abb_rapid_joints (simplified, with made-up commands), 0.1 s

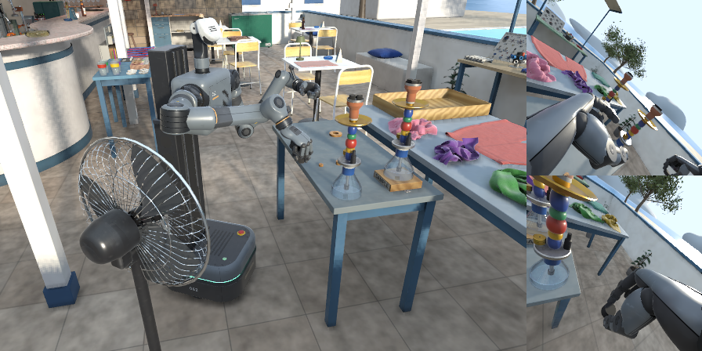R joints 55 88 -57 131 55 -71 85, 556 -243 922, 2 9 -100, 96 -29 -1, 9, tips 17 28 124, 25 62 125, 6 45 65, -13 42 58. L joints 4 13 34 138 79 -82 55, 478 255 1037, 18 -97 -17, -98 -18 0, 28, tips 16 -16 124, 26 -77 125, 6 -43 75, -13 -40 67. Torso joints 545. Base. Camera 823 -1479 1492, -29 84 -45, 95 31 -1
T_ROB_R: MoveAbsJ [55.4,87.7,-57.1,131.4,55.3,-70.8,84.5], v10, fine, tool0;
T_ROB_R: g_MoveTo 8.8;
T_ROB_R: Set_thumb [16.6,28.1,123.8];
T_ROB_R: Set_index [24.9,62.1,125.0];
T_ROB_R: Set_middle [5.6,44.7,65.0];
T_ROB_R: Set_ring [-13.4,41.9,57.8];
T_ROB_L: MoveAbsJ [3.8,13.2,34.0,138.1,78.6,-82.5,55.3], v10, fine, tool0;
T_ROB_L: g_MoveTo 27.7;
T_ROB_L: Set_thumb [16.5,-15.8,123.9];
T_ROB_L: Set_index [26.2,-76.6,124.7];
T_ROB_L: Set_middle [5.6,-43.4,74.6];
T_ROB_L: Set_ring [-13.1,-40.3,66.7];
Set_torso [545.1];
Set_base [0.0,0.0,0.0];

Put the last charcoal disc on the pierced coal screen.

T_ROB_R: MoveAbsJ [62.8,81.3,-55.9,125.7,60.0,-77.2,81.1], v400, fine, tool0;
T_ROB_R: g_MoveTo 0.0;
T_ROB_R: Set_thumb [19.0,36.0,122.5];
T_ROB_R: Set_index [23.9,54.5,122.8];
T_ROB_R: Set_middle [5.6,45.0,65.5];
T_ROB_R: Set_ring [-13.3,41.9,57.7];
T_ROB_L: MoveAbsJ [3.8,13.2,34.0,138.1,78.7,-82.5,55.3], v10, fine, tool0;
T_ROB_L: g_MoveTo 27.9;
T_ROB_L: Set_thumb [16.6,-15.6,123.9];
T_ROB_L: Set_index [25.8,-76.7,124.6];
T_ROB_L: Set_middle [5.6,-43.4,74.7];
T_ROB_L: Set_ring [-13.1,-40.3,66.8];
